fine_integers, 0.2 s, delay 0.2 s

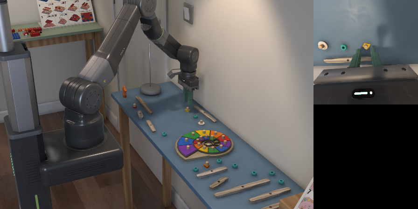R 605 224 54, 0 0 -100, -7 100 0, 26. Base. Camera -278 -1510 981, 35 83 -44, 92 -39 -2
60480,22385,5423,1163,-31386,32,2575,0,0,0

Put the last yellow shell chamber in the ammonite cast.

60539,22451,3261,-323,-31387,1,2575,-6,0,-2
